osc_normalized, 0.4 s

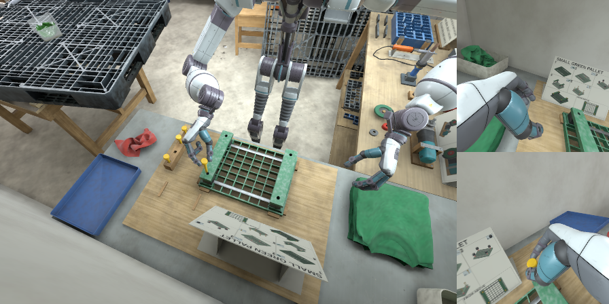R 686 -141 997, 53 53 -67, 70 -71 0, 11, tips 21 36 153, 24 79 155, 9 55 79. L 543 414 992, 32 -63 -71, -89 -46 1, 60, tips 21 -18 153, 30 -98 155, 6 -99 155. Base. Camera 1027 136 1726, -48 -23 -85, -37 93 -5

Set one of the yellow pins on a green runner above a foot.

[-0.001, -0.004, -0.031, 0.022, 0.049, 0.001, 1.00, 0.012, 0.002, 0.000, 0.000, 0.000, 0.000, 0.000, 0.006, 0.001, 0.000, 0.000, 0.000, 0.000, 0.000, 0.000, -0.02, 0.000, 0.000, 0.000, 0.000, 0.000, 0.000, 0.000, 0.000, 0.000, 0.000, 0.000, 0.000]
